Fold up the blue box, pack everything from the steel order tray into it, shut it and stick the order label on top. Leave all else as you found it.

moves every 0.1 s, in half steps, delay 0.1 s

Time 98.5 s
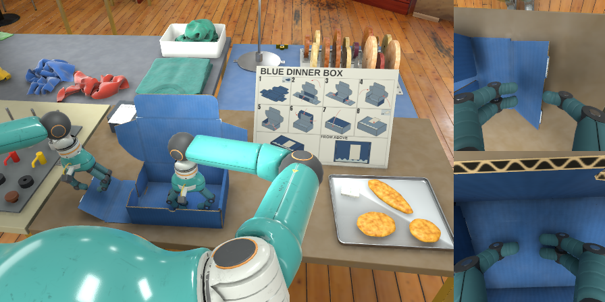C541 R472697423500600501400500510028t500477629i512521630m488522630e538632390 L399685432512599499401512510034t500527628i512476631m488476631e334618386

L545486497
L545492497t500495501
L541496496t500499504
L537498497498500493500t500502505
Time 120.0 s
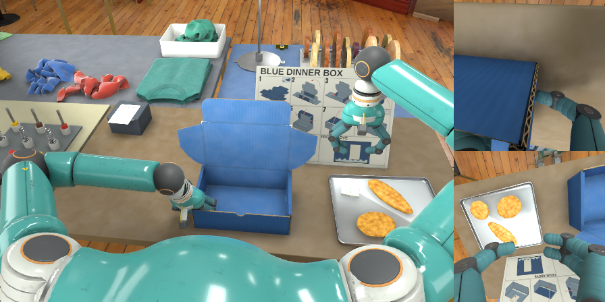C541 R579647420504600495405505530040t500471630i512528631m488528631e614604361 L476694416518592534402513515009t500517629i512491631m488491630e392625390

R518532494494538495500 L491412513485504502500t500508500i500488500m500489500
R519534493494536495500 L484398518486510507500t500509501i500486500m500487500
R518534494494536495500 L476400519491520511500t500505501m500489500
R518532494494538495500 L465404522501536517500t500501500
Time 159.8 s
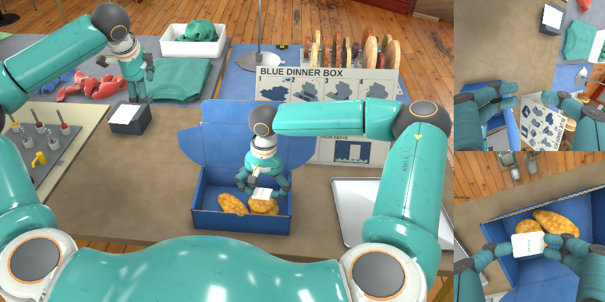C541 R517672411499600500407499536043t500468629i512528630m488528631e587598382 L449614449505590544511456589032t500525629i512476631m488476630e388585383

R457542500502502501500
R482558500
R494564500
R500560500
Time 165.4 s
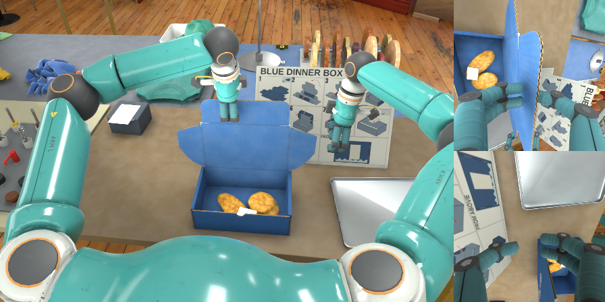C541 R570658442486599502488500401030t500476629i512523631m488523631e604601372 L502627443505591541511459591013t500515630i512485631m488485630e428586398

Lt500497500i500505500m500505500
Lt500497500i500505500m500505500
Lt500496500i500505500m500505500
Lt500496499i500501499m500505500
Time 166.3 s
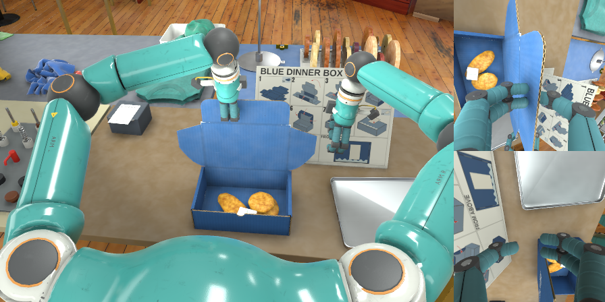C541 R570658442486599502488500401030t500476629i512523631m488523631e604601372 L501628443505591540511459591002t500511629i512492630m488492630e428587398

L499502492511500499500t500489493i500509496m500508496
L497504482518500497500
L495508475521500497500
L495514472524500497500
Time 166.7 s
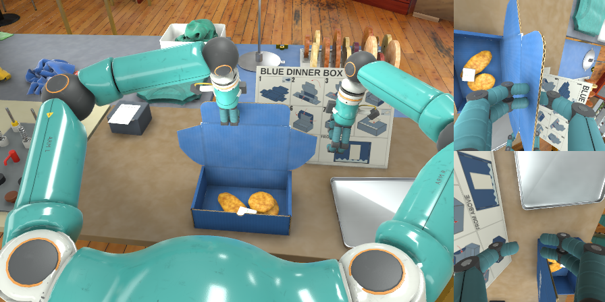C541 R570658442486599502488500401030t500476629i512523631m488523631e604601372 L501628441506587549510450586002t500511629i512492630m488492630e425586398

L495518466525500498500
L493524465525498498500
L495530469525498498500
L494536473524500497500
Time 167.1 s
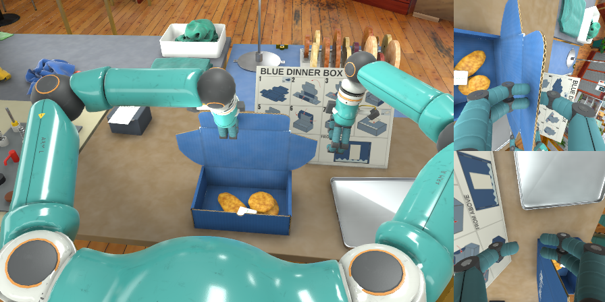C541 R570658442486599502488500401030t500476629i512523631m488523631e604601372 L500629433508575566508434575001t500511629i512494629m488493628e421586397

L496542478523500498500
L496548483518500500500t500489494i500505499m500504499
L496550489513500498500
L498552493506500500500
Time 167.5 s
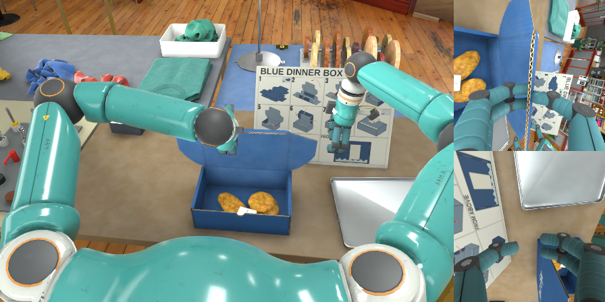C541 R570658442486599501488500401030t500476629i512523631m488523631e604601372 L500635428510563577507422562000t500511628i512494629m488494629e421588398

L498548499t500490495i500507496m500507496
L499538502e506512502
Lt500490497i500511493m500511493
hold
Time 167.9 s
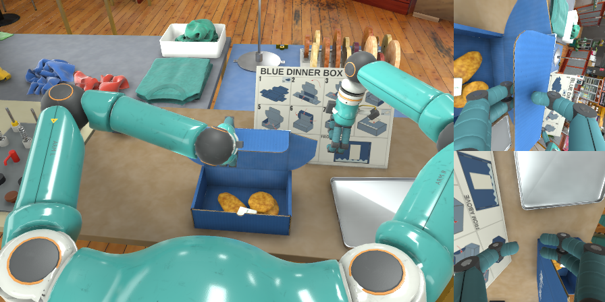C541 R570658442486599502488500401030t500476629i512523631m488523631e604601372 L500641428510561579507420560004t500511626i512490633m488489632e422592399

hold
L499512504t500491498i500512491m500513491
R502500501 L499516502t500495499i500506496m500507496
L498526496t500499500i500501500m500501500
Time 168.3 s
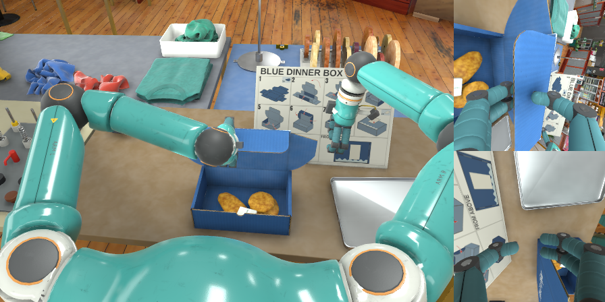C541 R570658442486599502488500401030t500476629i512523631m488523631e603601372 L500642428510560579507420560004t500511626i512490632m488490632e422592399

L498536496t500501500i500499500m500499500
L498542499t500503501i500498499m500498499
L499546502t500504502i500497499m500497499
L499548504t500509504i500490497m500492497
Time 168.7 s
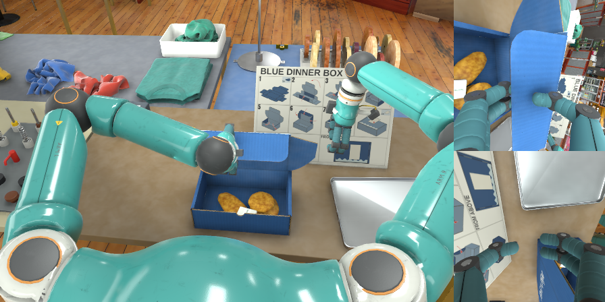C541 R570658442486599502488500401030t500476629i512523631m488523631e604601371 L500647427510561579507420560009t500513622i512487634m488486634e423595399

L499546507t500516509i500487496m500488496
L498544506t500516510i500488495m500490495
L489532488t500513509i500494496
L477502453497498500500t500509506i500500499m500500499
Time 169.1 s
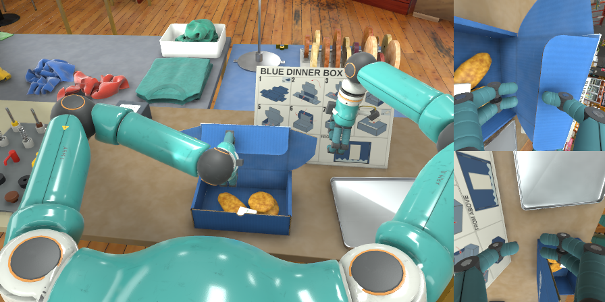C541 R570658442486599501488500401030t500476629i512523631m488523631e604601372 L499654427510561579507421561037t500529629i512474630m488475630e424600400

L452492445489500501500t500504503i500503501m500502501
L426490470476502500500t500500501m500503501
L406494495469502499500t500496499m500502501
L398494507466502500500t500491498
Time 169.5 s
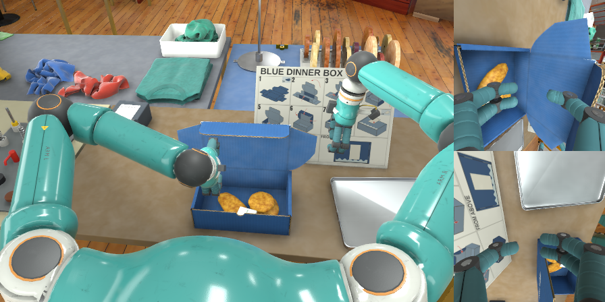C541 R570658442486599502488500401030t500476629i512523631m488523631e604601371 L487653418510570571508429570041t500534633i512476630m488476630e414597398

L400492508466502500500t500491497
L401492507466502500500
L411498520466502500500
L427506545466502500500
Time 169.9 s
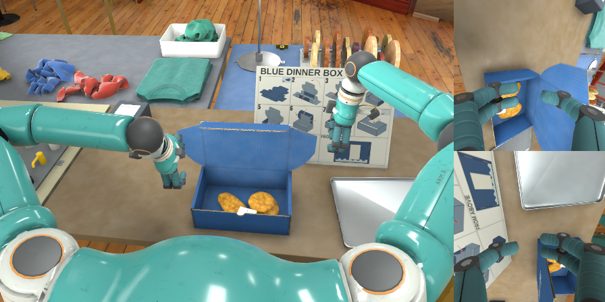C541 R570658442486599502488500401030t500476629i512523631m488523631e604601371 L465652419511586550509449586031t500525630i512476630m488477630e386593384

L444514568466502500500
L459520586467502501500
L468524594469504499500e529516531
L470524596469504499500
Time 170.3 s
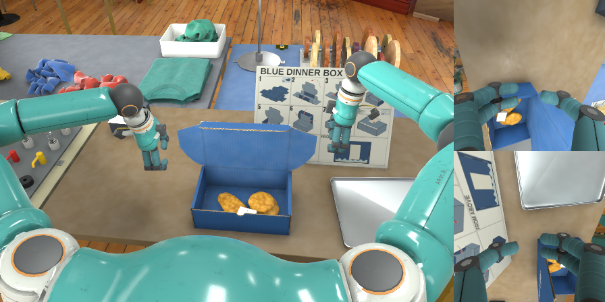C541 R570658442486599502488500401030t500476629i512523631m488523631e604601371 L453656434513596526510473596031t500525630i512476630m488477630e380595380

L478518592470502501500
L496510581473502500500
L509506572476502500500
L510502546486500501500
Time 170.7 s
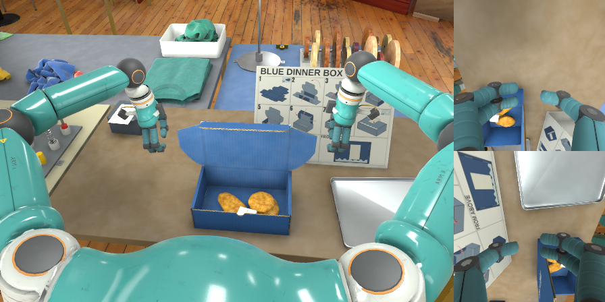C541 R570658442486599502488500401030t500476629i512523631m488523631e604601371 L450659452514599502512496599031t500525630i512476630m488477630e393600390

hold
L497498503
hold
R499502502
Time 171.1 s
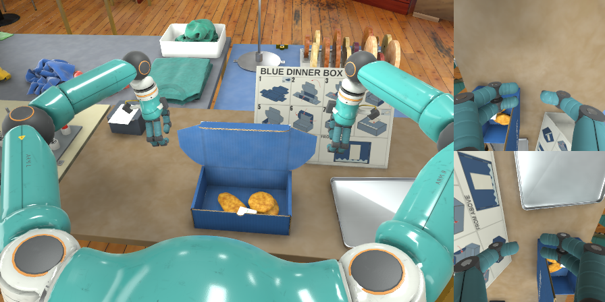C541 R570658442486599502488500401030t500476629i512523631m488523631e604601372 L451659456514599498512500599031t500525630i512476630m488477630e401601395

R485502502 L515502498
R465500504 L532500494
R459498504 L535500493
R466500502 L529500494e516494506
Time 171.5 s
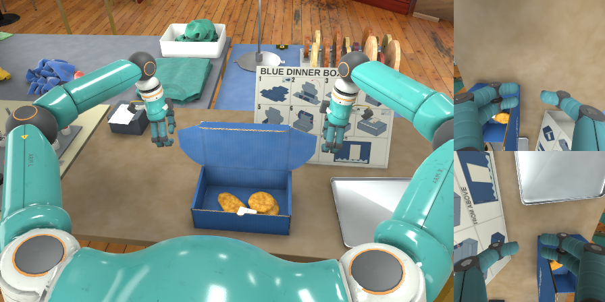C541 R565658443486599502488500401030t500476629i512523631m488523631e602601373 L456659455513599499512500599031t500525630i512476630m488477630e402602395

R476500495 L522500490e507492501
R485500487 L512500484
R487500478500500503500 L507502477500500497500
R484500473 L509502471498500496500
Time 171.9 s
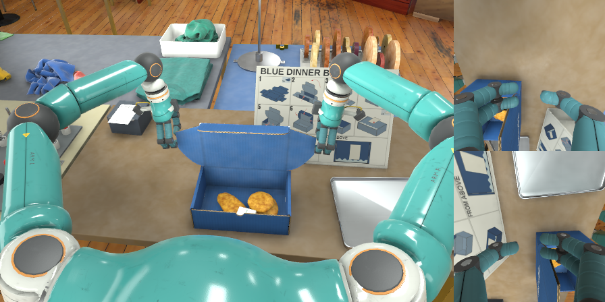C541 R561658441487599502488500401030t500476629i512523631m488523631e601601374 L459659452513599499512500599031t500525630i512476630m488477630e404600395

R481500470502500507500 L512500465498500493500
R477500469502500510500 L514500462498500490500
R470500471501498511500 L523498464499502489500
R463498476502494513500 L530496468501506487500m500499501
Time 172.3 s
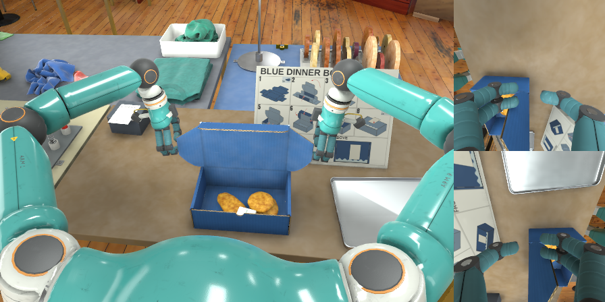C541 R558658434482598503489501401030t500476629i512523631m488523631e606601370 L461660445519598498512500599031t500525630i512476630m488477630e398601393

R460498479504492514500 L536498471499508486500
R458500484504490514500e505502494 L538500475500510484500m500500501e494504498
R457500489504488514500 L538500480503512487500
R457500492504488511500m500499500 L537500482504512490500m500501500
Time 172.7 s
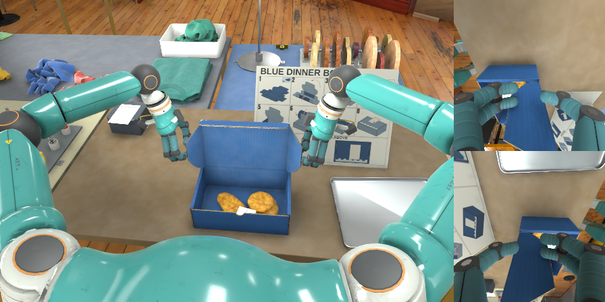C541 R549657430472596504496503400030t500476629i512523631m488524631e608602367 L468659439529596497520497598031t500524630i512476630m488476631e395602392

R461504496503492505500 L537504485501508493500
R467506498 L533506489m500501500
R476506497 L525506493m500501500
R486502498 L514504496
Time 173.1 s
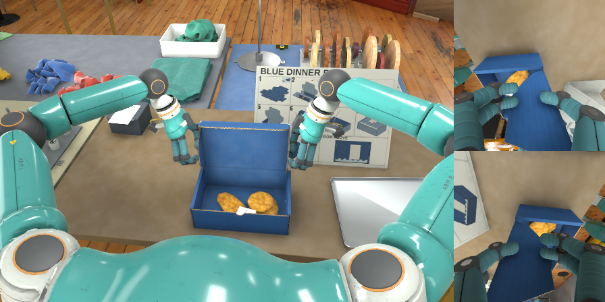C541 R541658429468595504501505400030t500476630i512523631m488523631e607603369 L476660436532595496524495597031t500524630i512476630m488477631e397603393

L508500497
hold
hold
R491504489 L505504488
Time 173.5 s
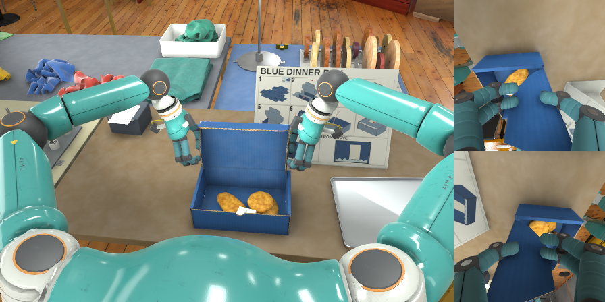C541 R541658429468595505500505400030t500477629i512523631m488523631e606604369 L476660436532595497523495597030t500524629i512476630m488477631e397603393

R490506478t500499501 L504506477
R489510470503496500500 L502510467503504500500t500501501m500501499
R489514464507496498500e517494483 L503514463507504501500e481494489
R489522458510496498500t500498501e520494477 L503520457510502501500e476494487
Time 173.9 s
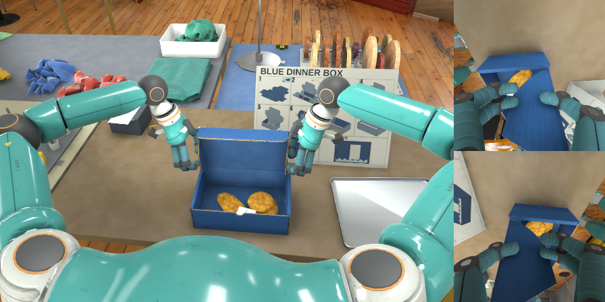C541 R540659425468595507500507400030t500476629i512523631m488523631e609604367 L476661432533594499523493597030t500524629i512476630m488477631e394604391

R488528455511498499500 L503526454511502499500e473500485
R489532458511498499500 L503534454511504499500e473506485
R489536461513496498500 L503538457511504499500t500500501e481508489
R490540465510496498500t500500501 L502540462508504499500
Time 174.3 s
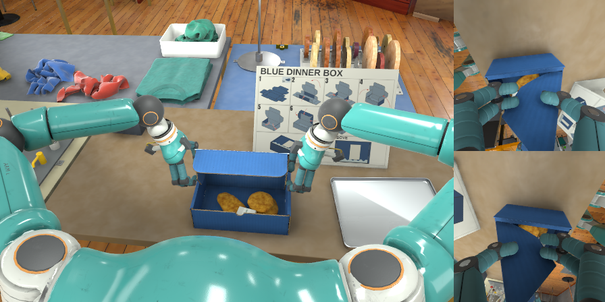C541 R539665416469594516500517401031t500475629i512523631m488523631e614603361 L475667423534594509522483596031t500525629i512476630m488478630e388603388

R489540470507496498500m500499499 L503540466508504499500m500499500
R490538475506498500500 L505538473506504500500t500499501
R491534479504498498500 L506534478503504500500
R492520488501496498500t500500501 L507522485502504501500t500499501
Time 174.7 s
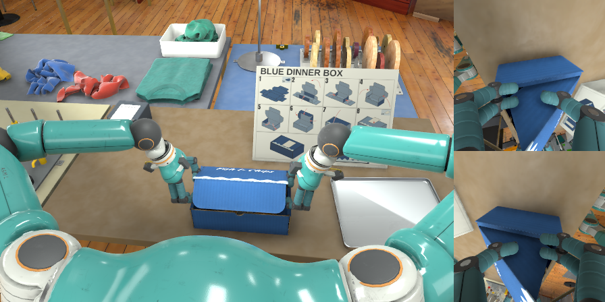C541 R538673410470593522500523403030t500475630i512523631m488522630e617605357 L474674417535593514522477595031t500525630i512476630m488477630e384606385

hold
R493502499m500501500
hold
R497498500t500496501i500504500m500505501 L504500498t500495499i500504500m500504500
R524474503498498499500t500492501i500507500m500509501 L480484517t500494499m500505500
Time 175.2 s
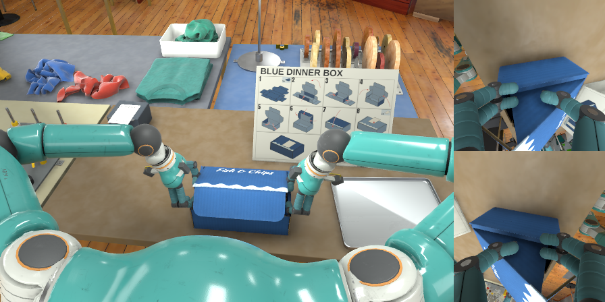C541 R538674409470593522501524403030t500476630i512523631m488523630e617606357 L474676416535593515522476595031t500525630i512477630m488477630e384607385

R550444504497498497500t500491500m500509500 L457470540497502500500i500505500
R544418498491502492500t500495499m500507500 L465480570494496498500i500505500m500505500
R522404493484504488500t500499499m500501500 L490502594490494496500t500498500
R512398492481506486500t500501499e481452513 L502514608488492495500t500498500e545522537
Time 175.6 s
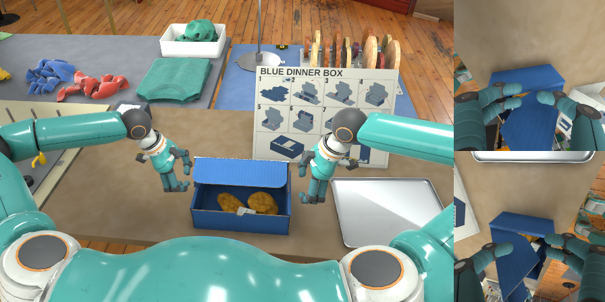C541 R546660409473595518500519402046t500468630i512530631m488532631e620601352 L468672427536593512521479596020t500519629i512482630m488482630e381605383

R505400491481506486500m500498500e476452519 L505516610488492492500t500498498i500503499m500503499e554524539
R487416494482506487500t500501500 L505516607490492494500t500499500i500501500m500500501e564530540
R463440500482506487500 L509516603490492494500t500498499i500502499m500502499e574532540
R433472510479506487500 L527518582490490494500t500500501i500499501m500499501
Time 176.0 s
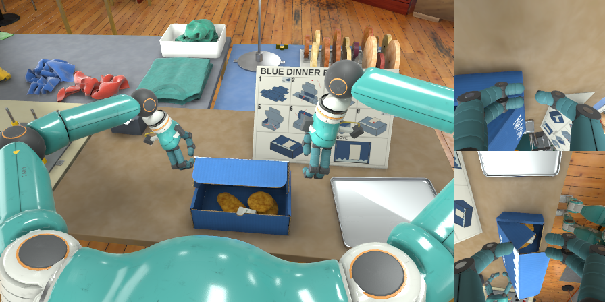C541 R545640407483598506497505400045t500469629i512530631m488530631e614591357 L470675450540591505515488598016t500517629i512485630m488484630e394611392

R408498518479506487500 L549518556490490494500
R397506521482506487500 L574514525490492494500i500499501
R395506520484506488500e390492574 L594514499490492494500
R395508520484506488500e381490564 L603516489490490494500
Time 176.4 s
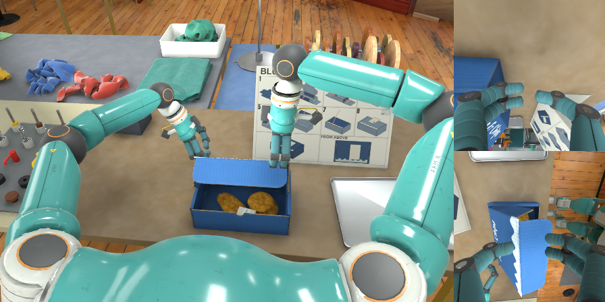C541 R525639411492599491492490401044t500469629i512530631m488530631e595589375 L483679460545589499509497600016t500517629i512484631m488484631e411618399

R404508519485506490500 L601516487490490494500
R440506511490502494500 L591516487491492495500
R480502504 L577512485493496496500
L555508482e537502500
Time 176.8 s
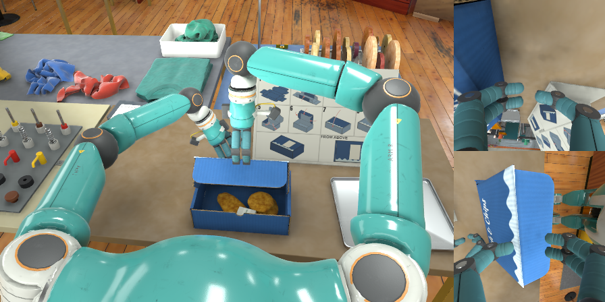C541 R508640414498598481489481402044t500469629i512530631m488530631e573589386 L504682457549587495503504600016t500517629i512484631m488484631e428622401

L536506483498498499500e516498500
L515504492
hold
R500500500
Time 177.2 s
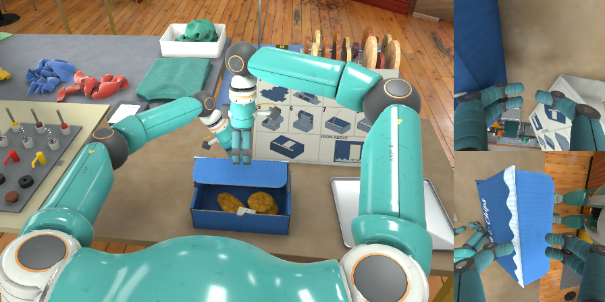C541 R509640413498598482489482402044t500469629i512530631m488530631e573589386 L511683454550587494502505600016t500517629i512484631m488484631e433622401

hold
hold
hold
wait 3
R500522500
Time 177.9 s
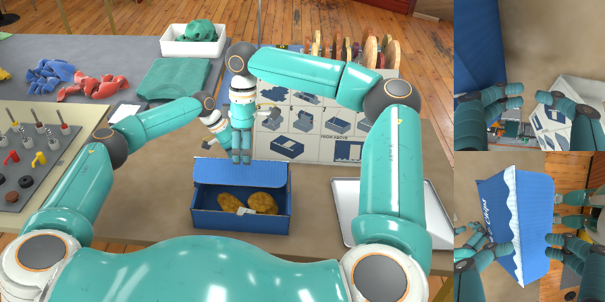C541 R509640413498598482489482402044t500469629i512530631m488530631e573589386 L511683454550587494502506600016t500517629i512484631m488484631e433622401

R500542500503500500500
R500542497514500499500
R500530494527500497500
R499520492530500497500
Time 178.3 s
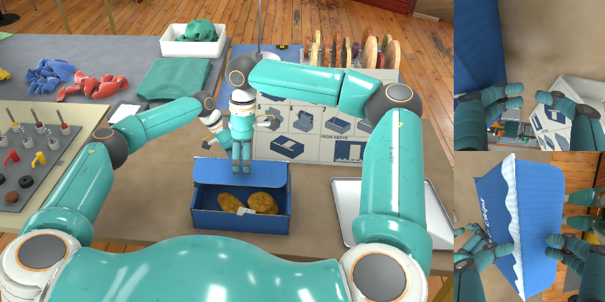C541 R509648413499599489489489401044t500469629i512530631m488530631e575591386 L510683454550587494502506600016t500517629i512484631m488484631e433622401

R500512494527500497500
R500510494525500498500e511482491
R500510494525500498500 Li500499500
R500512494527500497500
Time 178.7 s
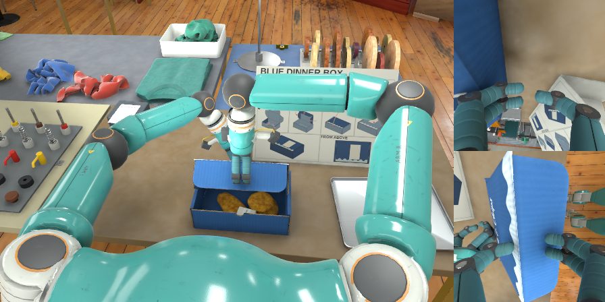C541 R508651412501599510489510401044t500469629i512530630m488530631e578589384 L510683454550587494502506600016t500517629i512484631m488484631e433622401

R501514496530502497500
R501514496530500497500
R501514496528500495500
R500516497524500497500
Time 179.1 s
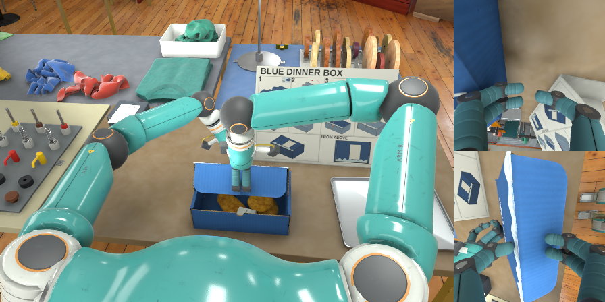C541 R508653412504595532489532406044t500469629i512530630m488530631e579587383 L510683454550587494502506600016t500517629i512484630m488484631e433622402

R500516497521500500500
R500518497520500499500i500501501
R500520500521500497500
R500526500521500497500
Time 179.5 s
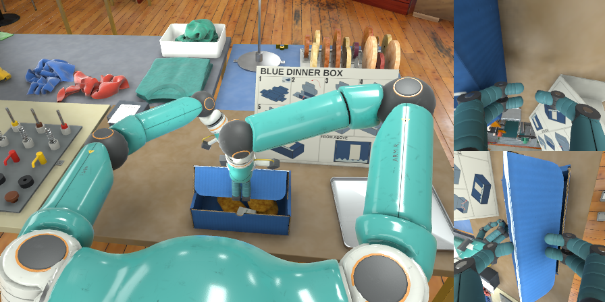C541 R508656411506588547489547412044t500469629i512529630m488530631e577587384 L511683454550587494502505600016t500517629i512484630m488484631e433622402

R500534497524500497500i500502501
R500534497524500497500
R500532497521500497500
R499530492521500497500
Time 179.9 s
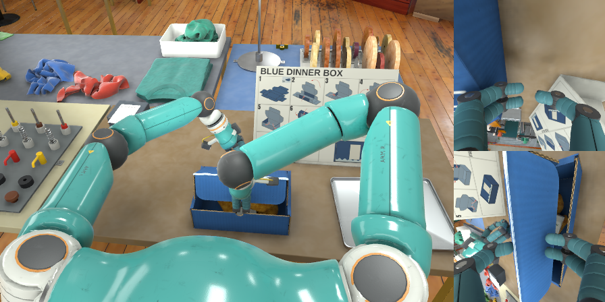C541 R508663411507579561491562422045t500469629i512531631m488530630e573591386 L510683454550587494502505600016t500517629i512484630m488484631e433622402

R499526489518500497500
R499522489
R499518489497500500500i500499501
Rt500502500i500497499m500498500
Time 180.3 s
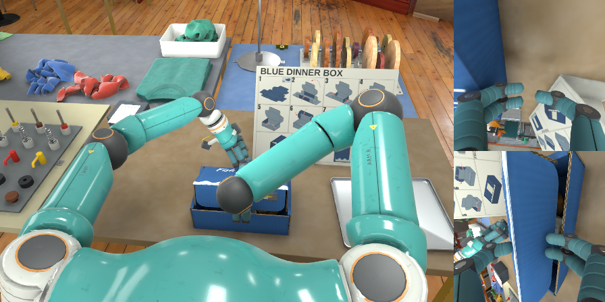C541 R508668409508572569491569428047t500467630i512532631m488531630e568596389 L510683454550587494502506600016t500517629i512484630m488484631e433622402

R501504498t500503499m500497499
Rt500504499i500496498
hold
R500504500497500500500t500503500i500499500
R499510492492500501500t500501500m500499500
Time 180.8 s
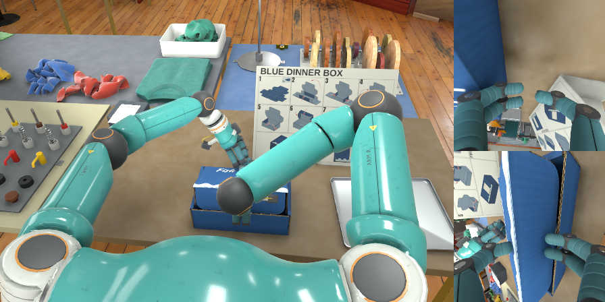C541 R508668408508574567491568427046t500467630i512530630m488529630e568596389 L510683454550587494502505600016t500517629i512484630m488484631e433622402

R499514486482500503500t500499501i500502500m500501500 Li500500501
R499514486473500503500
R499510486468500504500
R499512486465500504500t500501500 Li500500499
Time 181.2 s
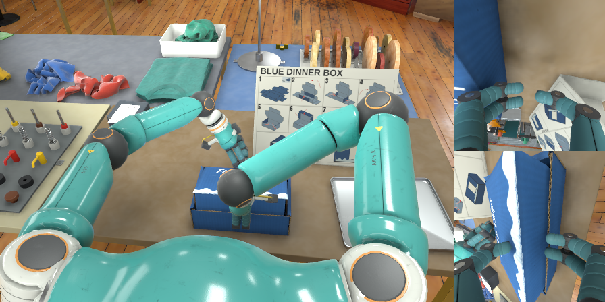C541 R508671405507583555490556418049t500465631i512531630m488530630e571597388 L510683454550587494502505600016t500517629i512484631m488484631e433622402

R498516487468500504500e518500494
R499522489476500503500t500502500
R499524492483500501500 L497498500
R498528493t500503500 L485484502
